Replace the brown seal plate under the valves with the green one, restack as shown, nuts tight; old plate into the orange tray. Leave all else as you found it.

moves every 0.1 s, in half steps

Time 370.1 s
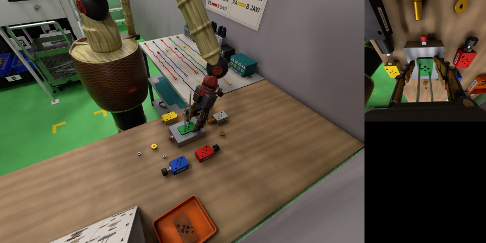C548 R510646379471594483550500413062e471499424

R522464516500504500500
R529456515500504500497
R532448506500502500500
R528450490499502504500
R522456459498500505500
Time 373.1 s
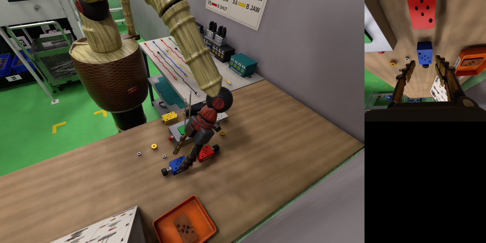C548 R496646332456587476547500412060e468514401

R496556501
R497546499
R496526501
hold
R498496501
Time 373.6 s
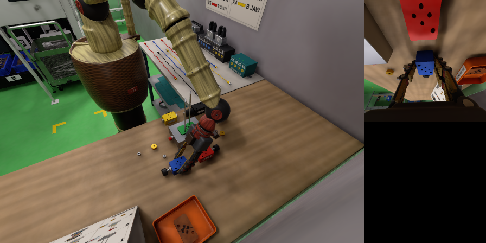C548 R496656332456587476547500412046e470522399

hold
hold
hold
hold
R496474501
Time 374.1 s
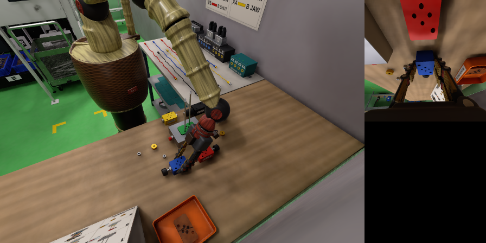C548 R496656332456587476547500412045e470522399

R496448501
R499412498
R503384501
R505374509
R508374518
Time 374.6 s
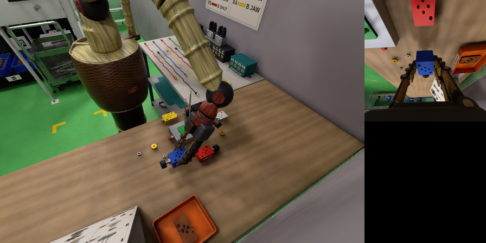C548 R496637333457587476547500412045e466507403

R512378530
R515380537
R515382543
R515384550
R516386558501498502500
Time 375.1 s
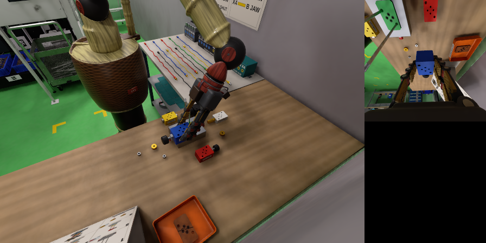C548 R500610343457587476547500412045e462488413

R513390563
R513400574
R512412583
R512438595
R510464600
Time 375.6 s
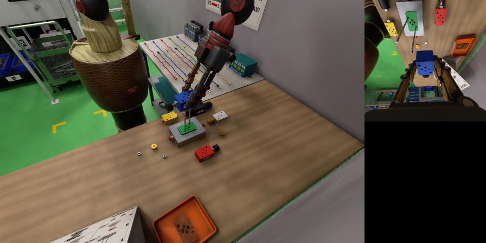C548 R503590362457587476548500412045e456474427

R508492590
R507506568
R502506537
R501498515
hold
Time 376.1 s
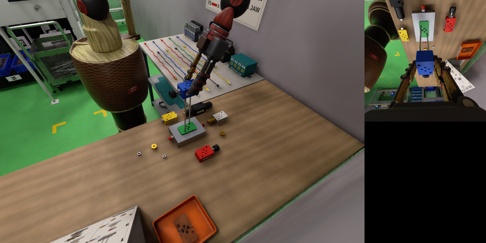C548 R505591376457587476548500412045e456472434

hold
hold
hold
R498490501499500503500
R498492501
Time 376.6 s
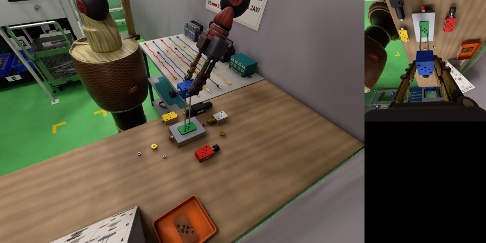C548 R505591376456587476548500412045e457472434

hold
R498496501
R498504501
R496512501
R498514501498498501500
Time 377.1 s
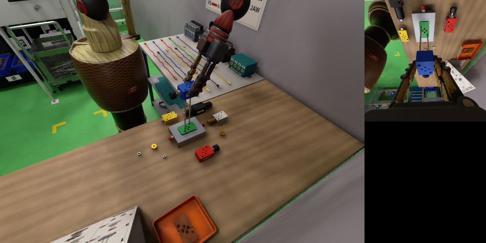C548 R505593376456587476548500412045e458473433

R498508501
R498500501
hold
hold
R498516501
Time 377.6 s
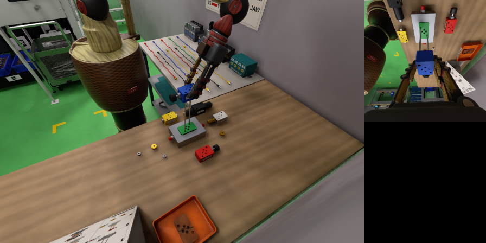C548 R505596376456587476549500413045e458474433

R498544501
R498576501
R500590500
R498596501
R498596501498500501500
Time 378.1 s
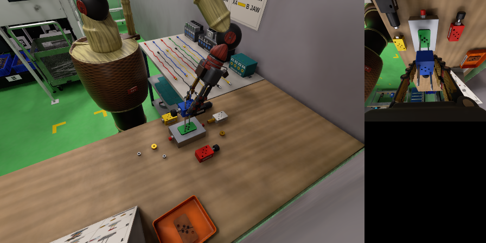C548 R505618376456586476548500413045e465484429

R498594501
R498594501
R498582501
R497568499500500500516
R496542501
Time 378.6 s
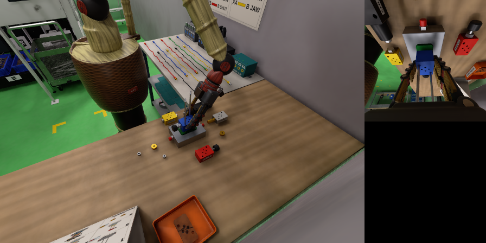C548 R505641376456586476548500412045e473499425

R498522501
R498504501
hold
R496500501500500500500
hold
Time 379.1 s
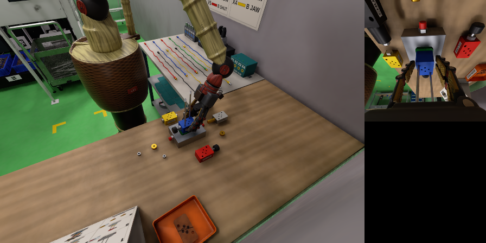C548 R505642376456586476548500412061e474502425

hold
hold
hold
R511476509
R529456517
R545436527
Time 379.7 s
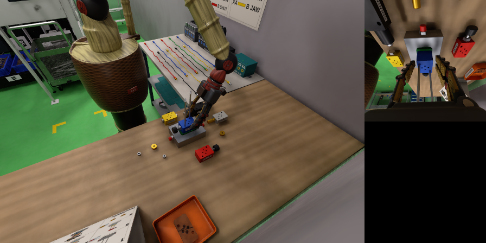C548 R509638378456586476548500412061e475500426

R545434533
R537446538
R516468547
R491490565
R474504577
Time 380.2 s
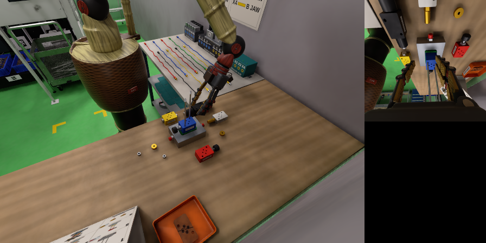C548 R514629391456586475548500412061e475494434

R450520575
R430532560
R416542538
R410546516502502499500
R406546499
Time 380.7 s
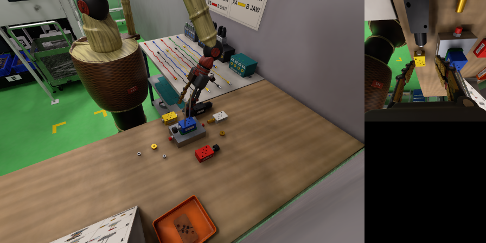C548 R496639402456586476548500412061e471492439

R410540491
R424530488
R444520490
R468510494
R484502497
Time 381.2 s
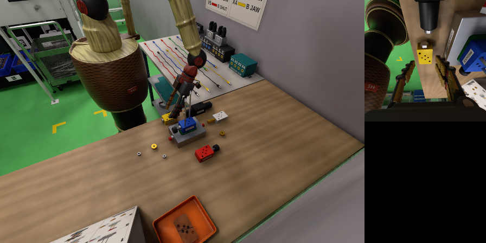C548 R481646399456587476548500412061e467493435

hold
hold
hold
R498518501e518520492
R497538499500500500473e528536488
R496550499e531546487
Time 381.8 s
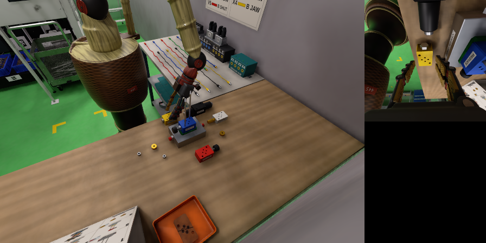C548 R481649399456586476548500412061e469495434

R497544499
R496526501
hold
hold
hold
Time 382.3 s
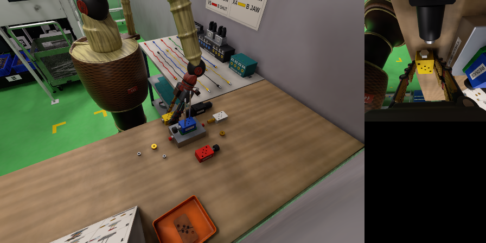C548 R481656399456586476548500412046e471500433

hold
hold
hold
R497474499
R497450499
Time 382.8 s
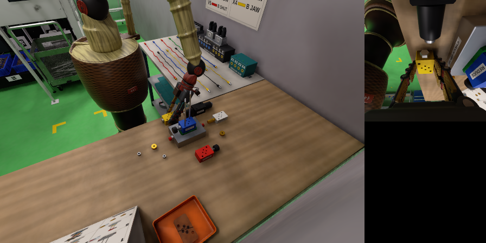C548 R481655399456586476548500412045e471499433

R500416500
R501392502
R506380498
R509382495
R516386490
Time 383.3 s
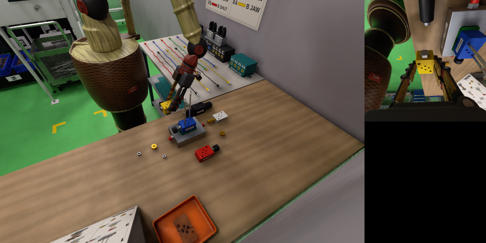C548 R482632399457587476548500412045e461482437

R523386486
R528386484
R528388482
R528390477
R532392470
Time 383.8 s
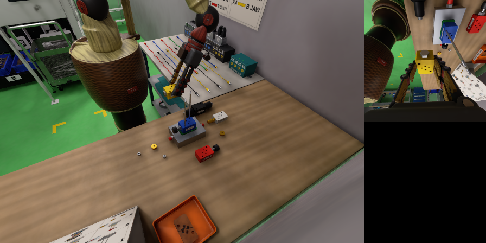C548 R489606395456587476548500412045e452469441

R537398462
R540412452
R545442442
R546470437
R538498444
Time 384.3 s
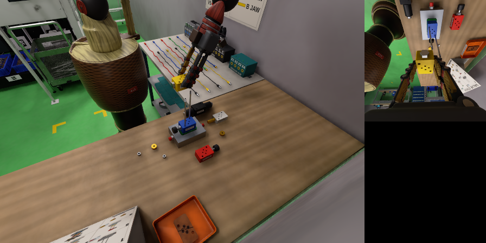C548 R500589382456587477547501412045e453467437

R529508456
R513508476
R503498490497498499500
hold
hold
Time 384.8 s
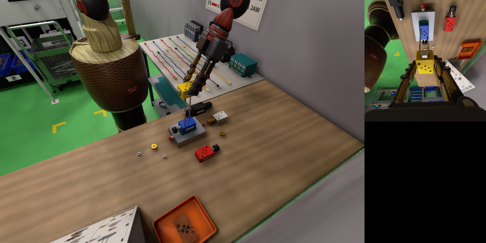C548 R504591376456587476548500412045e457471434

hold
R500494500
hold
hold
R496500501
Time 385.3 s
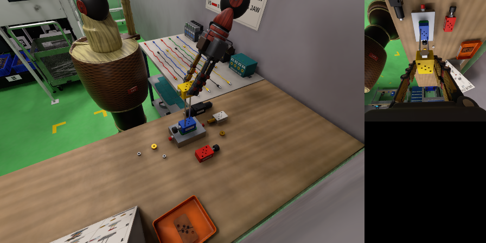C548 R505591376456587476548500412045e457471434

R496508501
R498516501
R500514500
R498506501
hold
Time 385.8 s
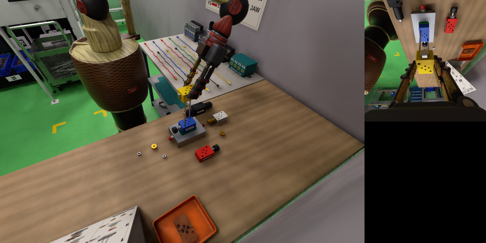C548 R505596376456587476548500412045e459473433

hold
hold
hold
R498518501
R498548501
